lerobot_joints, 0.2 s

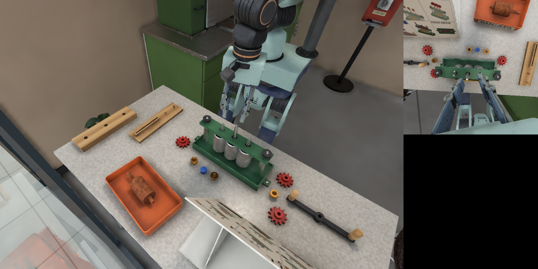R joints -70 26 -67 121 30 52 149, 412 85 243, 1 0 -100, 28 -96 1, 40. Torso joints 437. Base. Camera 857 280 671, -55 -38 -75, -60 80 2
{"j1.pos": -69.6, "j2.pos": 25.7, "j3.pos": -67.5, "j4.pos": 120.7, "j5.pos": 30.1, "j6.pos": 52.4, "j7.pos": 148.7, "grip.pos": 29, "t1.pos": 437.4, "forward.pos": 0.0, "left.pos": 0.0, "turn_left.pos": 0.0}

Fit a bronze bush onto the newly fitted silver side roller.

{"j1.pos": -70.0, "j2.pos": 26.7, "j3.pos": -61.5, "j4.pos": 116.1, "j5.pos": 29.4, "j6.pos": 54.2, "j7.pos": 142.7, "grip.pos": 29, "t1.pos": 437.4, "forward.pos": 0.0, "left.pos": 0.0, "turn_left.pos": 0.0}
